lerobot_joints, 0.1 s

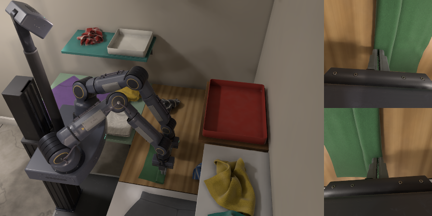R joints -47 89 -53 80 -124 -46 80, 511 -23 774, 0 0 -100, 100 -6 0, 3. L joints -19 69 -20 85 -2 31 -81, 518 113 775, 0 0 -100, -100 6 0, 4. Torso joints 569. Base. Camera 681 -927 2154, -13 70 -70, 99 16 -2
{"right_j1.pos": -47.5, "right_j2.pos": 88.5, "right_j3.pos": -52.9, "right_j4.pos": 80.0, "right_j5.pos": -123.8, "right_j6.pos": -46.4, "right_j7.pos": 80.0, "right_grip.pos": 3, "left_j1.pos": -18.7, "left_j2.pos": 69.3, "left_j3.pos": -19.9, "left_j4.pos": 84.9, "left_j5.pos": -2.2, "left_j6.pos": 30.8, "left_j7.pos": -80.7, "left_grip.pos": 3, "t1.pos": 568.7, "forward.pos": 0.0, "left.pos": 0.0, "turn_left.pos": 0.0}

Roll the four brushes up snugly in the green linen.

{"right_j1.pos": -48.4, "right_j2.pos": 88.1, "right_j3.pos": -52.3, "right_j4.pos": 82.1, "right_j5.pos": -123.2, "right_j6.pos": -45.3, "right_j7.pos": 79.2, "right_grip.pos": 6, "left_j1.pos": -18.9, "left_j2.pos": 68.8, "left_j3.pos": -20.0, "left_j4.pos": 87.0, "left_j5.pos": -2.4, "left_j6.pos": 29.3, "left_j7.pos": -80.6, "left_grip.pos": 6, "t1.pos": 568.4, "forward.pos": 0.0, "left.pos": 0.0, "turn_left.pos": 0.0}
